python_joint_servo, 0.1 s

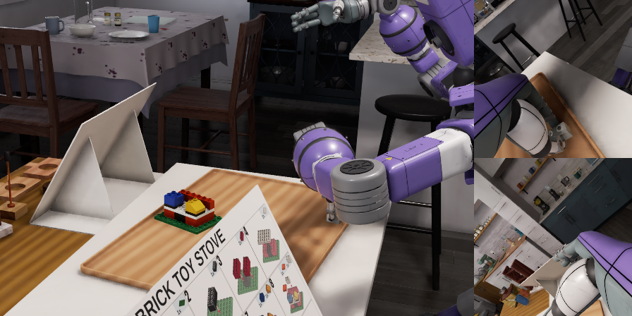R joints 77 72 3 116 -83 62 -91, 496 -248 417, 28 94 -21, 94 -31 -12, 96, tips 15 -12 123, 21 106 124, 4 106 125, -13 107 122. L joints 106 53 -83 123 102 -61 -42, 367 69 28, -1 0 -100, 27 96 0, 6, tips 15 -30 124, 16 -58 126, 6 -43 74, -10 -41 66. Torso joints 324. Base. Camera 190 1570 680, 25 -91 -33, -96 -28 3
right.servo_j([1.335, 1.250, 0.048, 2.017, -1.440, 1.081, -1.583])
right.gripper.move(0.096)
right.move_thumb(0.015, -0.012, 0.123)
right.move_index(0.021, 0.106, 0.124)
right.move_middle(0.004, 0.106, 0.125)
right.move_ring(-0.013, 0.107, 0.122)
left.servo_j([1.846, 0.928, -1.443, 2.154, 1.781, -1.068, -0.733])
left.gripper.move(0.006)
left.move_thumb(0.015, -0.030, 0.124)
left.move_index(0.016, -0.058, 0.126)
left.move_middle(0.006, -0.043, 0.074)
left.move_ring(-0.010, -0.041, 0.066)
torso.move(0.324)
base.move(0.000, 0.000, 0.000)

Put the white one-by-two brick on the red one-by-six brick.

right.servo_j([1.337, 1.250, 0.047, 2.017, -1.440, 1.081, -1.583])
left.servo_j([1.846, 0.929, -1.443, 2.154, 1.781, -1.069, -0.735])
left.gripper.move(0.000)
left.move_thumb(0.015, -0.035, 0.123)
left.move_index(0.017, -0.052, 0.124)
left.move_middle(0.006, -0.043, 0.073)
left.move_ring(-0.010, -0.041, 0.065)
